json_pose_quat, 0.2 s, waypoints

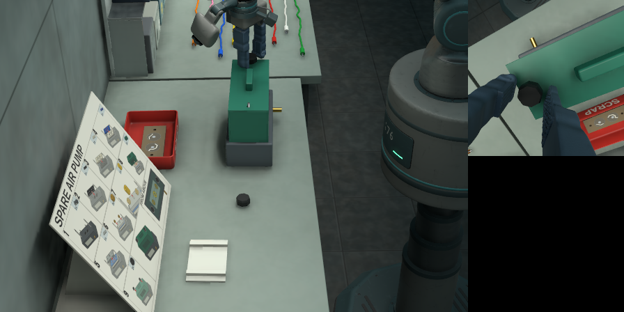R 465 -241 177, 0 -1 -100, 87 49 -1, 41. Camera 965 1348 1146, -22 -77 -60, -95 30 -2
{"arm": {"position": [0.465, -0.241, 0.177], "rotation": [0.000, 0.503, 0.864, -0.004], "gripper": 0.041}}

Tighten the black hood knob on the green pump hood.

{"arm": {"position": [0.456, -0.234, 0.178], "rotation": [0.001, 0.262, 0.965, 0.000]}}
